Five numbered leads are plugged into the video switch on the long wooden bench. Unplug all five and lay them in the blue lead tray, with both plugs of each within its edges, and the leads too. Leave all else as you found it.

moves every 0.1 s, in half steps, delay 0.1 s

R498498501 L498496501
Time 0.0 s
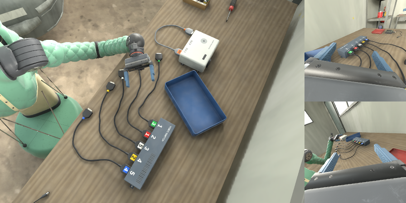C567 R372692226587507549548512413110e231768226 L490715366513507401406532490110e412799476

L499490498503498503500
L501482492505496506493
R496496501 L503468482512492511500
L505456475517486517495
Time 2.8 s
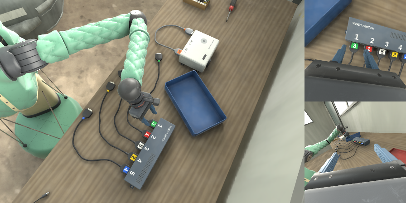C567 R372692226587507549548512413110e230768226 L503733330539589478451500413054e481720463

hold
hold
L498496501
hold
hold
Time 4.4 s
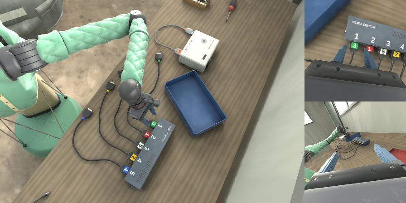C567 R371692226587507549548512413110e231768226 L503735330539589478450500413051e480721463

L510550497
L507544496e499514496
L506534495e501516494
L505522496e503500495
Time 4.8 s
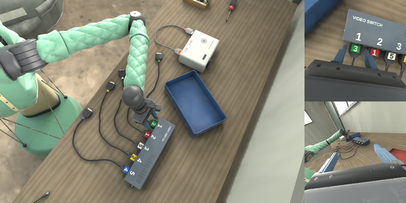C567 R372692226587507549548512413110e230768226 L506746329540589478451500413051e479723464

L501512502e503494497
L498502501
hold
hold
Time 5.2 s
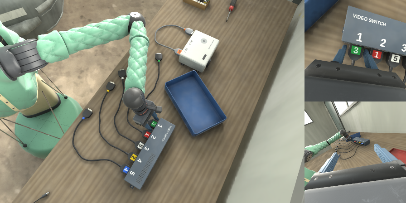C567 R371692226587507549548512413110e230768226 L506749329540589477451500413051e479725465

L498498501500500500460
L498498501500500500460
L498496501500500500460
L498496501500500500460
L497496503
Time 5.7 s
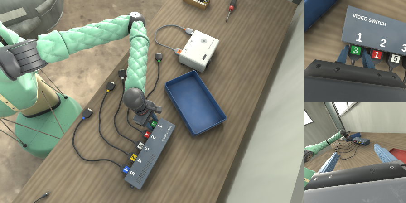C567 R371692226587507549548512413110e230768226 L506749329540589478451500413039e479725465

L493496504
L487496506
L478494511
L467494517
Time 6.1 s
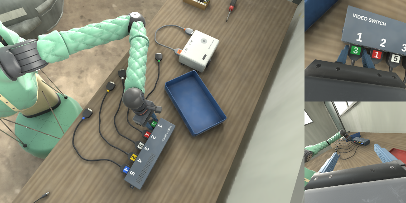C567 R372692226587507549548512413110e230768226 L506749329540589477451500413039e478725465

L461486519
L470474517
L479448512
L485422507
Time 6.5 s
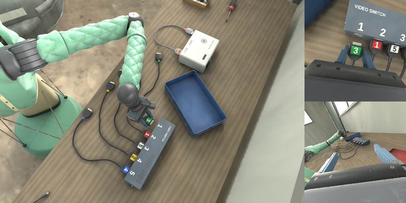C567 R371692227587507549548512413110e230768226 L500745332540589477451500413040e477728467

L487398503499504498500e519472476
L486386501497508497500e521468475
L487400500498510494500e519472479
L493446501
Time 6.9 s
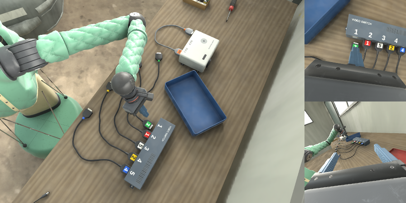C567 R372692226587507549548512413110e230768226 L497727333540588475448500415000e479725464

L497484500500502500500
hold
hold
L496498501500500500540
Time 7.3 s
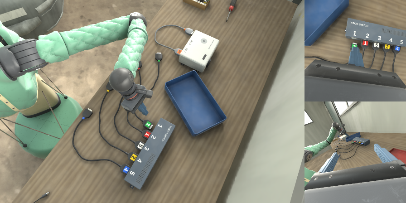C567 R372692226587507549548512413110e231768226 L497721333540588474446500416000e480723462

L494514499500498500540
L492532499501496502540
L489552499501494502525
L487560497503494503500
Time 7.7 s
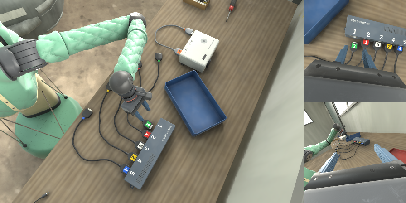C567 R371692226587507549548512413110e230768226 L496726332540588475447500415051e480724463

L489552496
L490532498501498502500
L493514501500498500500
hold
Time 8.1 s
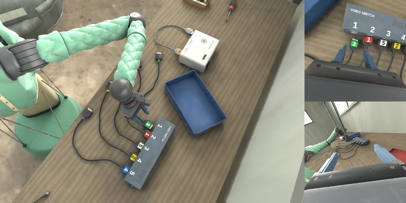C567 R372692226587507549548512413110e231768226 L494736332539589477450500414050e479725464

hold
hold
L504514499500502500500
L512532495500504500500e498498504
L517546496500506500500e495500509
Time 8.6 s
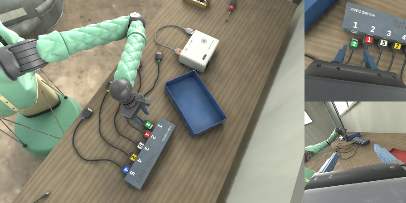C567 R371692226587507549548512413110e231768226 L495737331539589477450500414050e479726464

L517548496500508500500e495500507
L513542497500506500500e497502505
L510534497500504500500e500498503
L509522498
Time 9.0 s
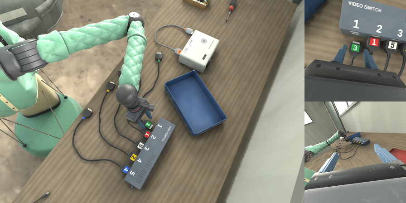C567 R372692226587507549548512413110e230768226 L498748330538589476446500416050e477727466

L504512499500502500500
hold
hold
hold
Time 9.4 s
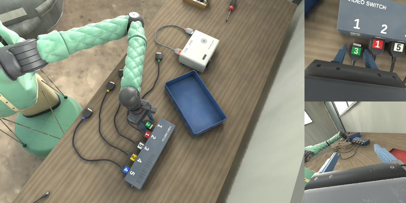C567 R372692226587507549548512413110e231768226 L500752330537589475445500417050e477727467

L497496503500500500460
L498496501500500500460
L497496500500500500460
L497496500500500500460
L498496501499500498490
